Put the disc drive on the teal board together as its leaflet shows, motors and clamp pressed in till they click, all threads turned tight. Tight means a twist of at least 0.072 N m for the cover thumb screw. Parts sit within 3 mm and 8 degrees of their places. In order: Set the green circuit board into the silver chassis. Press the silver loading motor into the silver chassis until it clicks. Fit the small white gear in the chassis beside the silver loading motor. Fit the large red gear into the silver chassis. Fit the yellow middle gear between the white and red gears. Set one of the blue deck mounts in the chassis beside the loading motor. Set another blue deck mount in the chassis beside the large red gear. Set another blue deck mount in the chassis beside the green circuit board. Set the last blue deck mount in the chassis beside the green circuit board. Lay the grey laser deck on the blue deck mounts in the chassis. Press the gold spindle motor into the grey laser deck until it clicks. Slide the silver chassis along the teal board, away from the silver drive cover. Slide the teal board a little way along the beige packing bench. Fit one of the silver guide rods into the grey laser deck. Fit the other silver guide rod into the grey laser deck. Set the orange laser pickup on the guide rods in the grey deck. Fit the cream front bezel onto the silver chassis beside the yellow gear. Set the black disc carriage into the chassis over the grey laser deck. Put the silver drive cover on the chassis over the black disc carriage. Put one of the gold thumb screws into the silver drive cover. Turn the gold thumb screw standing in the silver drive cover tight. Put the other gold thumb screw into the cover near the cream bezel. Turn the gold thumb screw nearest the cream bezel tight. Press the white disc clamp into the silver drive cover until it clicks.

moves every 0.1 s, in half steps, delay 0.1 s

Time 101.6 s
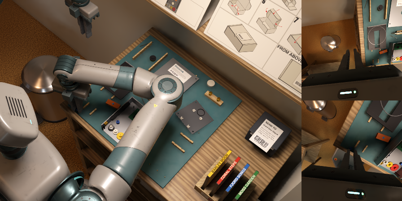C559 R437824431501600500594499467015e518754406 L446787494500600500574500433017e364739499

R497500497
hold
hold
R500498497500500500507
hold
hold
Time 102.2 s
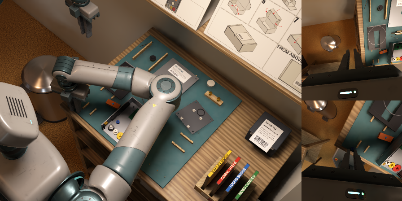C559 R437824431500600500594500467022e517754406 L446787494500600500575500433017e364739499

hold
R500500500
R501502502
R501506502
R500510500
R502510499
R500510497
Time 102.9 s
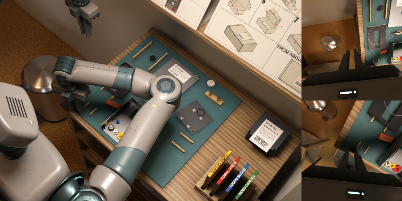C559 R437825431500600500594500467022e517755406 L446787494500600500575500433017e364739499

R500508497
hold
hold
hold
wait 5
R500498497501498502478
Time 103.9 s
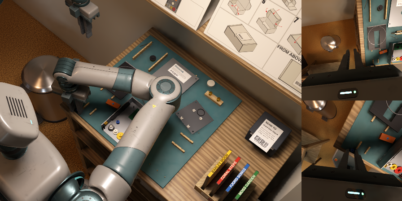C559 R437827431500600500594500467022e517756406 L446787494500600500575500433017e364739499

hold
hold
R500500497500500500500
R502486496
R503460497
